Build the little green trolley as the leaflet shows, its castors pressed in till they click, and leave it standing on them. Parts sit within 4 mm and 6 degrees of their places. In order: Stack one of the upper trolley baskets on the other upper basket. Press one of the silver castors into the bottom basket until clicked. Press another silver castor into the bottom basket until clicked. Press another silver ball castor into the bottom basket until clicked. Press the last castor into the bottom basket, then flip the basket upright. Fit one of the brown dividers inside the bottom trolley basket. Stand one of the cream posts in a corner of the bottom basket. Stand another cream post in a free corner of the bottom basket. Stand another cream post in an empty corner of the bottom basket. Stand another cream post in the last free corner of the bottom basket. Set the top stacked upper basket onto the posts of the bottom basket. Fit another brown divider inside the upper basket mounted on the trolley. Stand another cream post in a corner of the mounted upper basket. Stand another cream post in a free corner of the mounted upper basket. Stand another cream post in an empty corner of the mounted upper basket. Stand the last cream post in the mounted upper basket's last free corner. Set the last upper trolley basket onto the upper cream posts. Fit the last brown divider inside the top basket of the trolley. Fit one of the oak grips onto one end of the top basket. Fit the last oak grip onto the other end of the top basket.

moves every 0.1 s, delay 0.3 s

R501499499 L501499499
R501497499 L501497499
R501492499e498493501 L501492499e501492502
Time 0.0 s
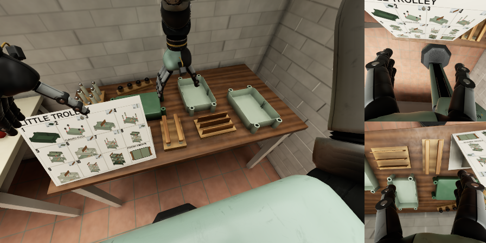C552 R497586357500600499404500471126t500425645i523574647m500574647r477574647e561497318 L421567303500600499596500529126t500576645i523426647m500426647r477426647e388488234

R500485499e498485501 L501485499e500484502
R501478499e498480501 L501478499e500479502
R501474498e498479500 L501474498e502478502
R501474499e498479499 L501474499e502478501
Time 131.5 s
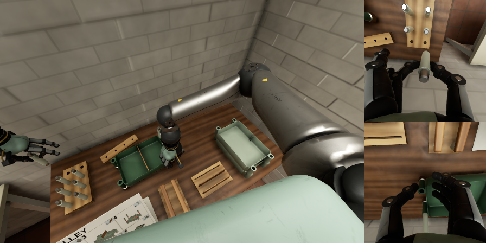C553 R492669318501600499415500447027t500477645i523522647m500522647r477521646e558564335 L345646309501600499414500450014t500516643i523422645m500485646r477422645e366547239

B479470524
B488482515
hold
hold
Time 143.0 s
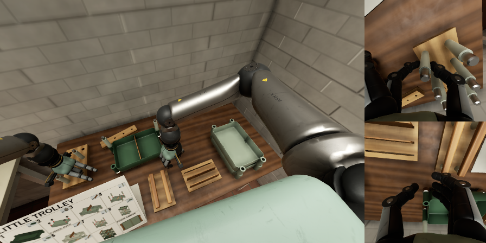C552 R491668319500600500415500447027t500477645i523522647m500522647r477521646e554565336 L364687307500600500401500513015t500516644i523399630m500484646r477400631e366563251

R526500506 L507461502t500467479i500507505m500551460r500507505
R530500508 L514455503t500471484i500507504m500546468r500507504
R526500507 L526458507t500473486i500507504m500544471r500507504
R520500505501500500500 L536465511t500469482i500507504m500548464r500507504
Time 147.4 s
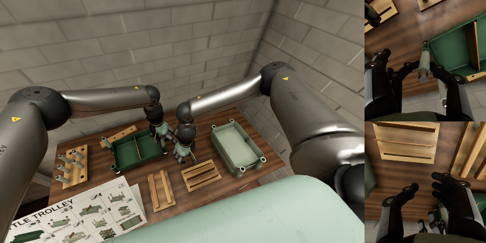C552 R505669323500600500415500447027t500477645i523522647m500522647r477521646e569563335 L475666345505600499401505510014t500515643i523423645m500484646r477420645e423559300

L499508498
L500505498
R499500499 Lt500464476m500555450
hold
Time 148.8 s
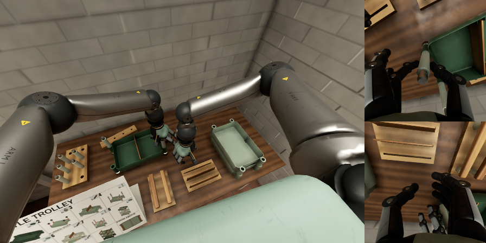C553 R505669323500600500415500447027t500477645i523522647m500522647r477521646e569563335 L475670345505600499401505510018t500517643i523423645m500481646r477420645e425562300

L499474499i500483490r500486492
L498462498t500505501i500485490m500497500r500488491
L495455496i500489492
L486452494i500494495r500493494e481467495
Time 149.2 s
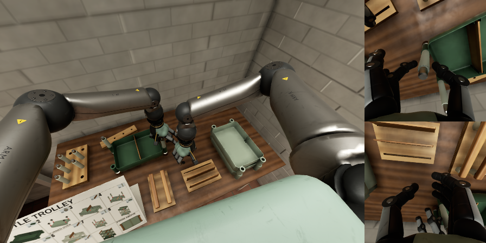C552 R505669323500600500415500447027t500477645i523522647m500522647r477521646e569563335 L475663345505600499401505510036t500527644i523407637m500474646r477406636e423559300

L476456490i500497497e476469491
L465467486
L456481483i500497497
L451495482
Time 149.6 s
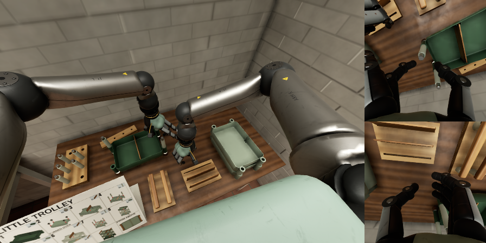C552 R505669323500600500415500447027t500477645i523522647m500522647r477521646e569563335 L467643342505600499401505510038t500528645i523400632m500473646r477400631e414545297

L450506482500501501500
L450511482
L452513482e468503477
L453514482500500501500
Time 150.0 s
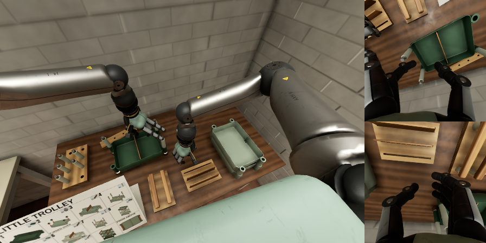C552 R505669323500600500415500447027t500477645i523522647m500522647r477521646e569563336 L449642336505600499401505511038t500528645i523400632m500473646r477398630e396543288

L453514482
L453514482
L452514482500500501500i500496496
L453513482e479503475
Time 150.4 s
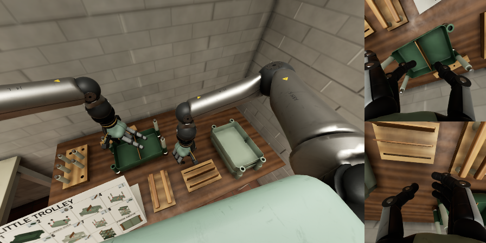C552 R505669323500600500415500447027t500477645i523522647m500522647r477521646e569563336 L428648328504600499401504511038t500528645i523400632m500473646r477398630e382545277

L453513482500500501500
L452513482
L453514482500501501500
L453513483
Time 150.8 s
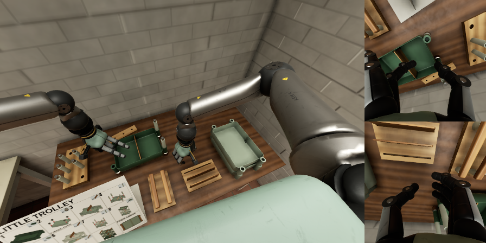C552 R506670324500600500415501447027t500477645i523522647m500522647r477521646e569564336 L407655321503600499401503511038t500528645i523400631m500473646r477398630e372547264

L453513483500500501500e489505479
L454513483e491502482
L454512483501500501500e492509480
L452513482e490513479
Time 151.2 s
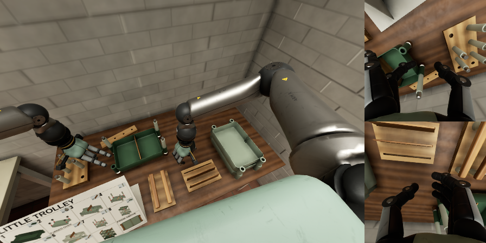C552 R506669324500600500415501447027t500477645i523522647m500522647r477521646e569563336 L383661312502600499401502512038t500528645i523400631m500473646r477398630e366549253

L452514481500500501500
L454513483
L458511485500500501500
L466509487500501502500
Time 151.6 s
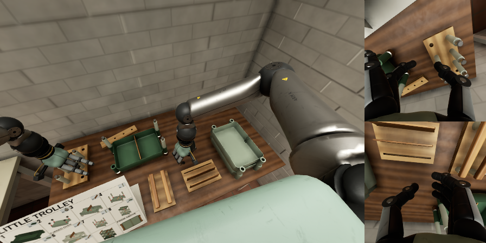C552 R506669324500600500415501447027t500477645i523522647m500522647r477521646e569563336 L364667305501600500401501512038t500528645i523400631m500473646r477398630e362553244

L476506490
L488502495
hold
hold
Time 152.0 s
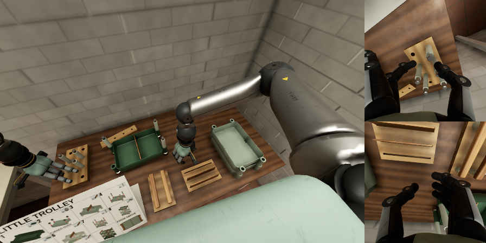C552 R506669324500600500415501447027t500477645i523522647m500522647r477521646e570563336 L349672300500600499401500513038t500528645i523400631m500473646r477398630e361556240

hold
hold
hold
L503499500
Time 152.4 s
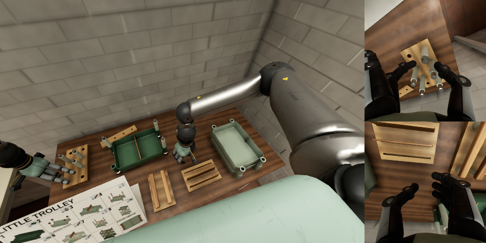C552 R506669324500600500415501447027t500477645i523522647m500522647r477521646e569563336 L348672300500600500401500513038t500528645i523400631m500473646r477398630e361556240

hold
hold
hold
L501507500t500498500i500497498m500502500
L501517500t500496499m500505499
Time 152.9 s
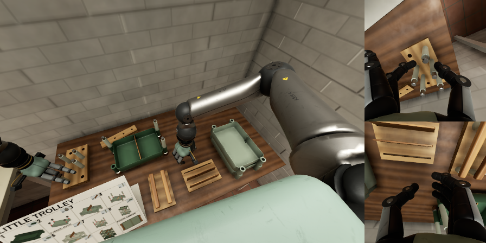C552 R506669324500600500415501447027t500477645i523522647m500522647r477521646e569563336 L348672300500600500401500513038t500528645i523400631m500473646r477398630e361556240

L502523500t500486496i500501500m500521494r500502501
L501526500501499500500t500499500i500499499m500501500r500499499
L501522500t500493499i500501501m500509498r500500499
L501515499t500505502i500498499m500491503r500496496
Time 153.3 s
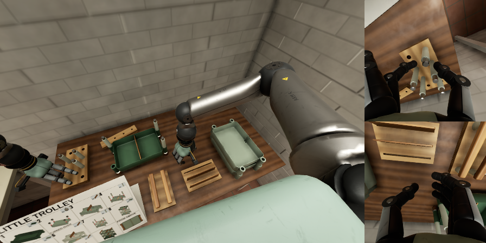C552 R506669324500600500415501447027t500477645i523522647m500522647r477521646e569563336 L348679300500600499401500513026t500524644i523399630m500480645r477399631e362559243

L501507500
L501501499r500496496
Lm500497501
Lt500501500i500499499
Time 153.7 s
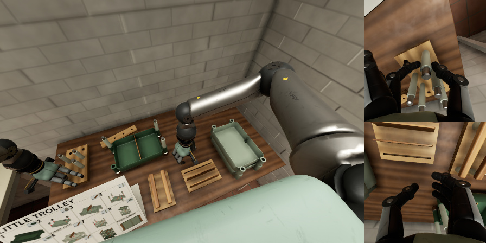C552 R506669324500600500415501447027t500477645i523522647m500522647r477521646e569563336 L348686300500600500401500512027t500524644i523397629m500479646r477401633e364564245

hold
Lr500496496
L500499499
Li500498498
Lr500496496
hold
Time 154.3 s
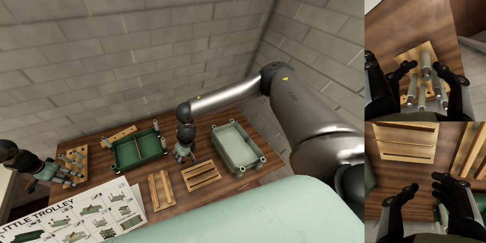C552 R506669324500600500415501447027t500477645i523522647m500522647r477521646e569563336 L348686300500600500401500512033t500526645i523399630m500476647r477402633e364564245

L501498499
Lr500494494
L501499499t500497500i500498498m500504500r500495496
Lt500495500m500506500
L501500499m500506500
Lt500495500i500498498m500506500
Lt500495500m500506500
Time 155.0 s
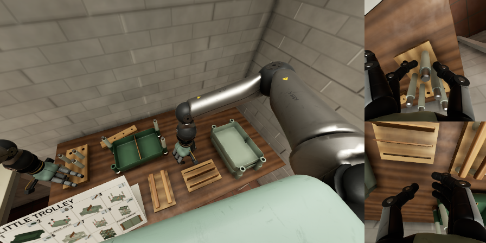C552 R506669324500600500415501447027t500477645i523522647m500522647r477521646e569563336 L348687300500600500401500512026t500523645i523399631m500480647r477398630e364564245

Lt500495500m500506500
Lt500493497i500498498m500512495
Lt500477489i500501500m500536479r500503502
Lt500463477i500503503m500551458r500506505
